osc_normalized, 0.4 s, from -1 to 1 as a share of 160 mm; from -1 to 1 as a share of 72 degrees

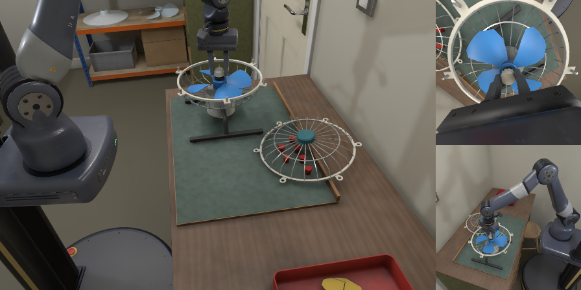R 477 280 1003, 0 0 -100, -99 15 0, 31. Base. Camera 474 -633 1465, -1 77 -64, 100 -2 -4

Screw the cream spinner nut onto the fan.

[0.000, 0.000, 0.000, 0.001, 0.003, -0.606, 0.99, 0.000, 0.000, 0.000]
